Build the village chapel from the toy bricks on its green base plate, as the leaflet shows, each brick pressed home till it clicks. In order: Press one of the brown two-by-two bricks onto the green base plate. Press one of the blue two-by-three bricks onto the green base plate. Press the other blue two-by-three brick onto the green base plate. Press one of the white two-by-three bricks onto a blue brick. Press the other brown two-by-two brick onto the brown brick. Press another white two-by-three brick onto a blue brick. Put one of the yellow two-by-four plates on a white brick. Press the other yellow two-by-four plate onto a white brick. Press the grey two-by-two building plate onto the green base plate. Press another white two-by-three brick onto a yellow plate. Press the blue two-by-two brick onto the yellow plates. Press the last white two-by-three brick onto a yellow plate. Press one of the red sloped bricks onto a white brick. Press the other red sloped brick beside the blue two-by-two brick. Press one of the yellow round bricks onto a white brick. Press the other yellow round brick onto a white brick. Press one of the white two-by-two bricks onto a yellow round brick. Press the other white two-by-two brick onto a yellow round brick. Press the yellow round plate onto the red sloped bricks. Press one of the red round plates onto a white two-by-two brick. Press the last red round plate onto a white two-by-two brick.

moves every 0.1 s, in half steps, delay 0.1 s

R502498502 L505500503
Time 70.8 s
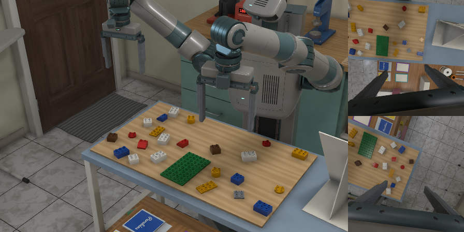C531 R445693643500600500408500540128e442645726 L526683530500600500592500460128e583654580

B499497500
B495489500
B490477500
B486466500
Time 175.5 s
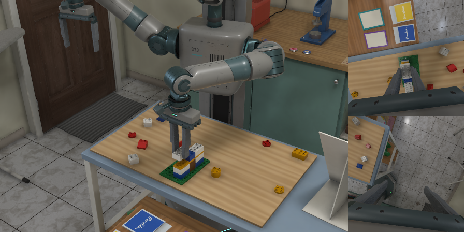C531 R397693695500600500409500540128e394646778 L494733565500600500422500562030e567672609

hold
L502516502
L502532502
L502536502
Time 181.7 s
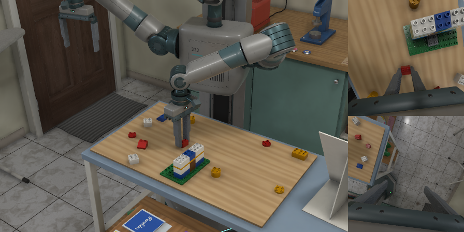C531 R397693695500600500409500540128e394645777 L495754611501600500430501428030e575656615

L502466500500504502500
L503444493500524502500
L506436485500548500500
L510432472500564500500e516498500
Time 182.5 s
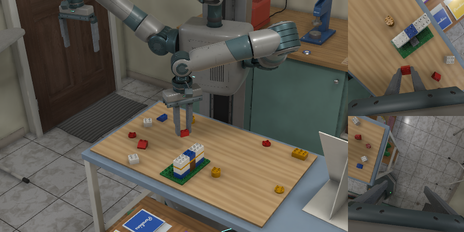C531 R397693695500600500409500540128e394646777 L496739606500600500408500462030e580655615

L517470435498572500500
L518478431498572500500
L518486429500570500500
L520494428500570500500
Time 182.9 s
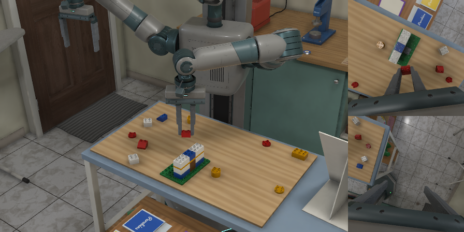C531 R397693695500600500409500540128e394646777 L499731593500600500401500512030e582660612

L518504431498570500500
L516510441498560500500
L512514456498548500500
L509512476498528500500
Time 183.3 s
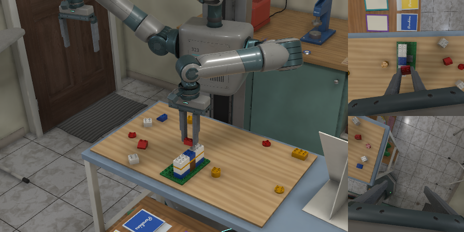C531 R397693695500600500409500540128e394646778 L502731581500600501413500548030e582667609

hold
hold
hold
L502498502500500500500
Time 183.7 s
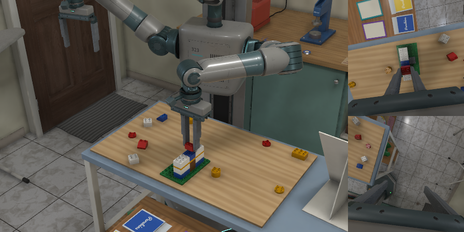C531 R397693695500600500409500540128e394646778 L503733577500600500422500562030e582669608

hold
L502502502
L502508502
L504510501
L504510501
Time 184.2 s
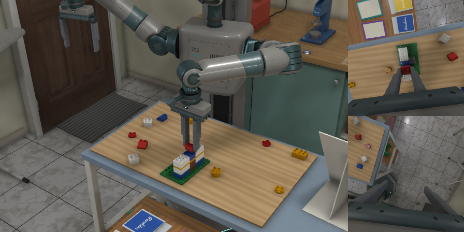C531 R397693695500600500409500540128e394646778 L503734577500600500422501562030e582669608

L500506502e492500499
hold
L498500500
L500500498
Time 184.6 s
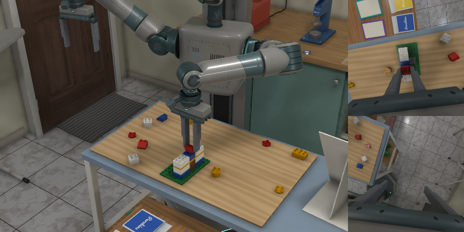C531 R397693695500600500409500540128e394645778 L503735577501600500422501562030e582669608

L504500497
L508502499
L508502501
L507502505
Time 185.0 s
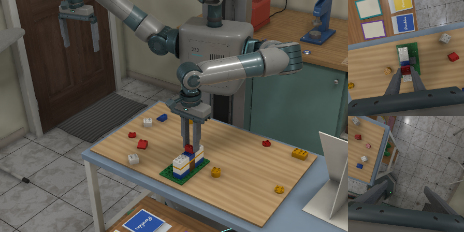C531 R397693695500600500409500540128e394645778 L503735577500600500422500562030e582669608

L503502506
L501502504
L500506502
L504512501
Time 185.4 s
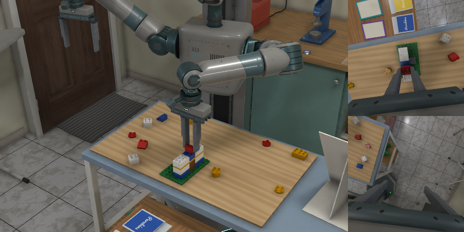C531 R397693695500600500409500540128e394645777 L503735577500600499422501562030e582669608

L504520501
L504526501
hold
hold
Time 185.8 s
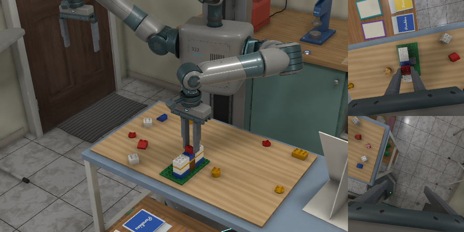C531 R397693695500600500409500540128e394645777 L503736577500600499422501562030e582670608

L504512501
L504504501502500500520
L504502501
hold
hold
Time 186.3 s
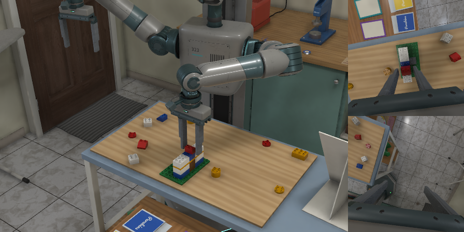C531 R397693695500600500409500540128e394646777 L503737577500600499422501562050e582670608

L503488504
L502464502
L497438505
L467442525500494500500
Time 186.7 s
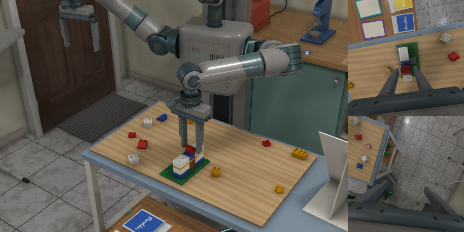C531 R397693695500600500409500540128e394645778 L503736577500600500422501562050e582669608

L437464552500486500500
L413492569500480500500e422480518
L406506575500478500500
L406516575500478500500
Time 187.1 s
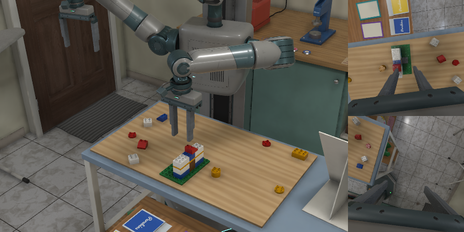C531 R397693695500600500409500540128e394645778 L493727584500600500418500557050e574664611

L408522574500480500500
L410530572500480502500
L411538570500480502500
L417552565500478502500
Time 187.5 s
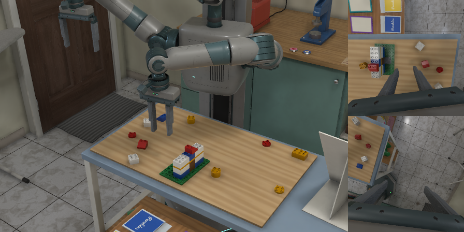C531 R397693695500600500409500540128e394645777 L476731597501600500411501545050e559663615

L424562560500478502500
L442564547500482502500
L462556532500486502500
L482538517
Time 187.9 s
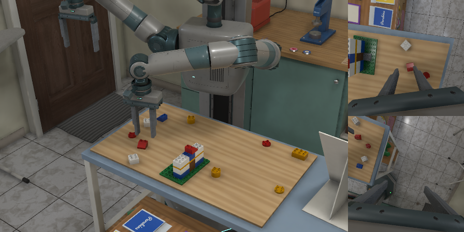C531 R397693695500600500409500540128e394645777 L461742608501600500406501533050e546667617

hold
hold
hold
hold
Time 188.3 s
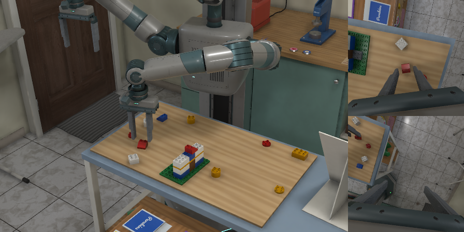C531 R397693695500600500409500540128e394645777 L459747610500600500405500530050e543670618

hold
L502514502500498500500
L502530500
L502536500
L502528500
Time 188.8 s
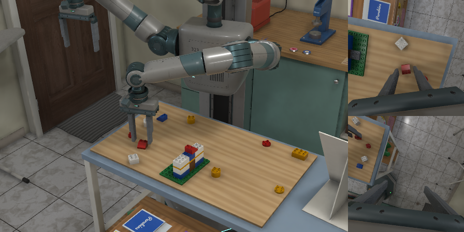C531 R397693695500600500409500540128e394645777 L459749610500600500404500529050e543671617

L502516502
hold
hold
hold
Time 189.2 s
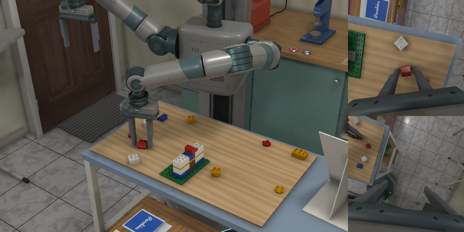C531 R397693695500600500409500540128e394645777 L459754610500600500404500529050e543673616

L502500502500500500468
hold
hold
hold
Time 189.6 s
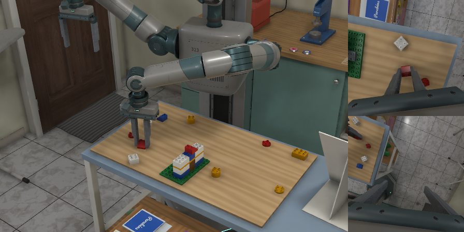C531 R397693695500600500409500540128e394645777 L459754610500600500404500529030e543673616

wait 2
L502472502
L506444497e502472512
L520418483500508500500
L537408466500514500500
L557416445500520500500
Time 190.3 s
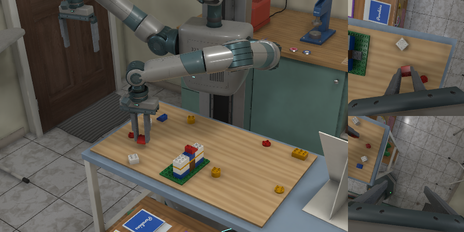C531 R397693695500600500409500540128e394645777 L459746609500600500405500530030e544669618

L571430431500522500500
L579446422500522500500
L583458419500522500500
L585468417500522500500
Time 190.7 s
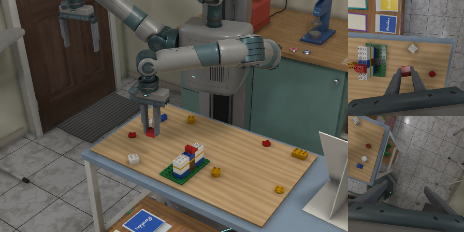C531 R397693695500600500409500540128e394645777 L471733597500600500409500542030e554665615

L586476414500522500500
L588484412500520500500
L586492414498520498500
L574498426498518498500
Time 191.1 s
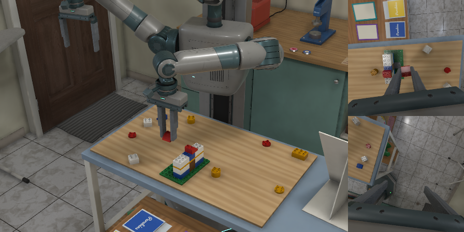C531 R397693695500600500409500540128e394645777 L486728582499600501416499555030e566666611

L558502443498514498500
L536502468500508500500
hold
hold
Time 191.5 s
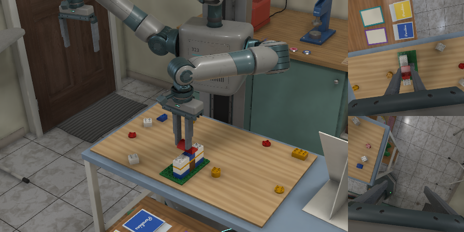C531 R397693695500600500409500540128e394646778 L497728570500600500422500562030e572669609

hold
L502516502e498504498
L502534502
L504536501
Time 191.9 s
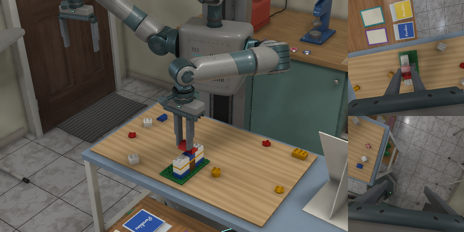C531 R397693695500600500409500540128e394646778 L497729570500600500422500562030e573669609

L504526501
L505514503
L503510506
hold
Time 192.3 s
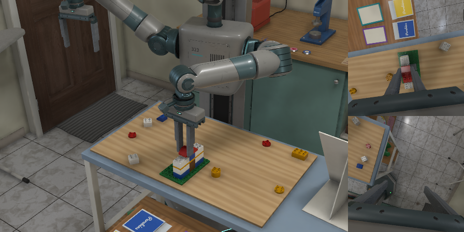C531 R397693695500600500409500540128e394645778 L497734570500600500422500562030e574671608

L501502506
L503502506
L505502503
L506502501
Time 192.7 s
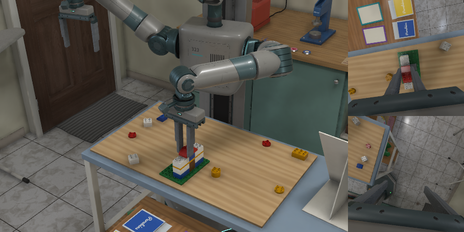C531 R397693695500600500409500540128e394645778 L497735570500600500422500562030e574671608

L508502499
L506504501
L504506501
L502516502
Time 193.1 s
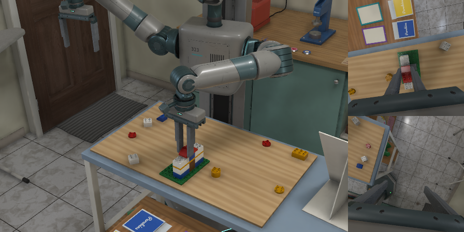C531 R397693695500600500409500540128e394645778 L497735570500600500422500562030e575671608

L502526502
L502526502
hold
hold
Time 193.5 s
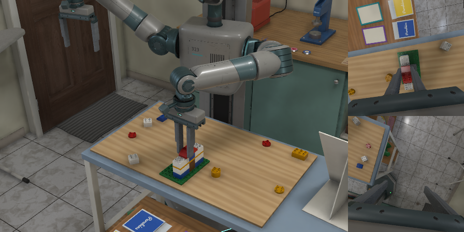C531 R397693695500600500409500540128e394645777 L497736570500600500422500562030e574672608

L502512502
L502504502502500500520
L502502502
hold
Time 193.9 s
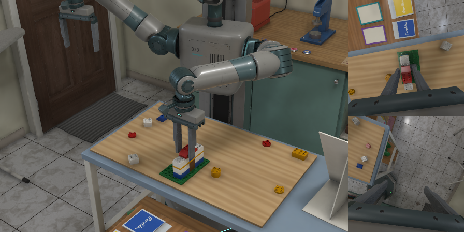C531 R397693695500600500409500540128e394645777 L497737570500600500422500562050e574672608

hold
L505488503
L504462501
L503438508
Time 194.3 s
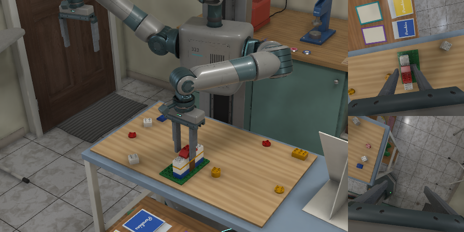C531 R397693695500600500409500540128e394645778 L498736571500600500422500562050e574672608

L504442544498492500500
L509464586498484500500
L513488615500478500500e544462514
L516498623502476500500e541464516
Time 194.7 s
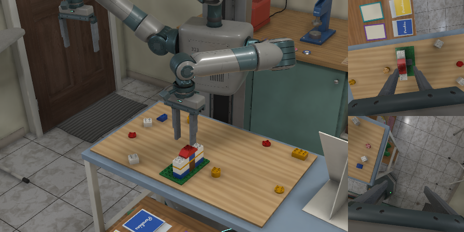C531 R397693695500600500409500540128e394645778 L498727580500600499418501558050e577666610

L515506625502476500500
L515510625502476500500
L513512626502476500500
L513514626502476502500
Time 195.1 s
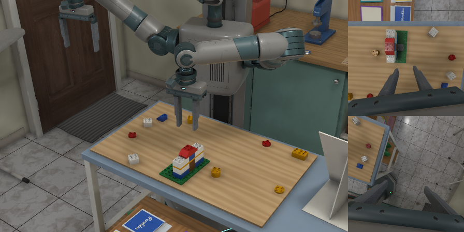C531 R397693695500600500409500540128e394646777 L500729602500600499411501545050e584659613

L512520624502476502500
L514524623502476500500e499470518
L514530621502476500500e489468520
L514536619502476500500
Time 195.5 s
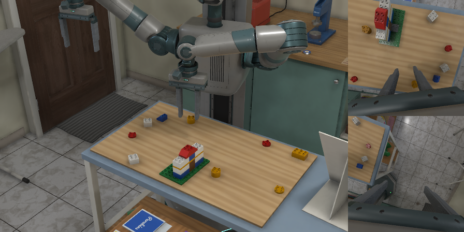C531 R397693695500600500409500540128e394646777 L502732621500600499405500533050e586654616

L511546618502476500500
L512554607502476500500
L511556585502480502500
L509552561502484502500
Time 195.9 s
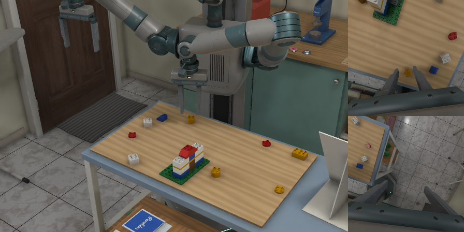C531 R397693695500600500409500540128e394645777 L504741644500600499401501516050e582649620

L505534536
L502516516502496500500
L503502504
hold
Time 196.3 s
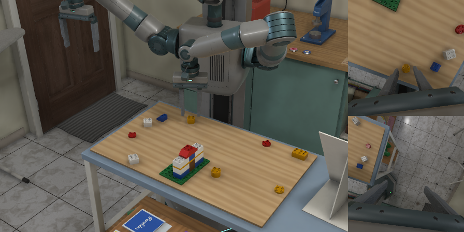C531 R397693695500600500409500540128e394645777 L504747650500600499401500511050e577648620

hold
hold
L502516500500500500494
L502530500500500500490
L502536500
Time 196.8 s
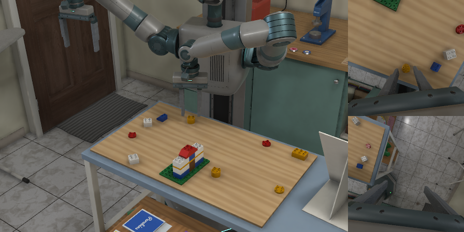C531 R397693695500600500409500540128e394645777 L504748650500600500401500511046e577649620

L502528500500500502496
L502516502
L502508502
L502502502500500500500
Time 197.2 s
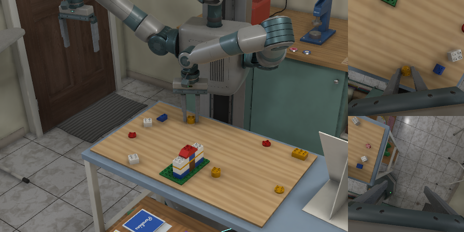C531 R397693695500600500409500540128e394645777 L504753650500600500401500511036e576652618

hold
L502498502500500500497
hold
L502498500500500500497
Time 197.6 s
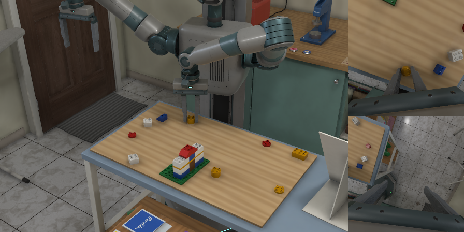C531 R397693695500600500409500540128e394645777 L504754650500600500401500511033e575652618

hold
L502500500500500500497
L502500502
hold
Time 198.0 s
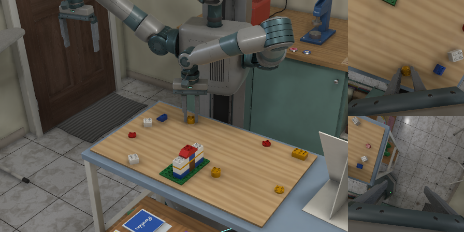C531 R397693695500600500409500540128e394645777 L504754650500600500401500511031e575652618

L502500502500500500496
L502500502500500500509
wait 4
L502484502500500500490
L502464498500502500500
L503436477500510500500e534482509
L505418453500518500500e549486505
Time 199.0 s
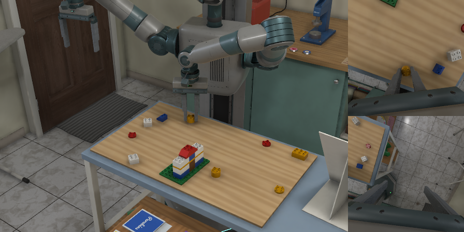C531 R397693695500600500409500540128e394645777 L504752650500600500401500511030e576651618

L507416424500524500500
L508426406500526500500
L508442392500528500500
L509454385498528500500
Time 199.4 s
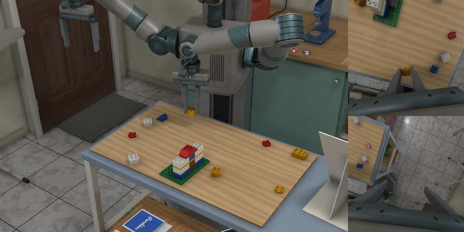C531 R397693695500600500409500540128e394645777 L505737638500600500403500524030e585650618

L509464381498528500500
L508470379498526500500
L510478379498526500500e508528483
L510484377498528500500e500528484
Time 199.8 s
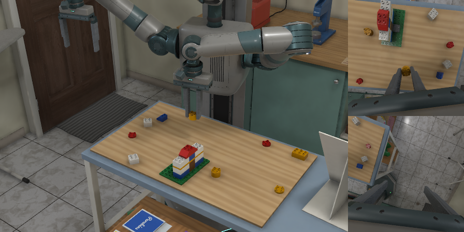C531 R397693695500600500409500540128e394645777 L506730617500600501409499541030e591656615

L510490377498528500500
L508494379498526500500
L507500396496522501500
L506504418496518501500
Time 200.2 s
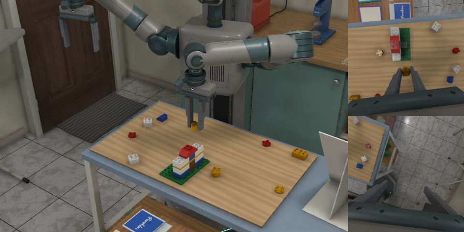C531 R397693695500600500409500540128e394646778 L507728595500600502417499556030e591662612

L505504453
hold
L501500496498502500500
hold
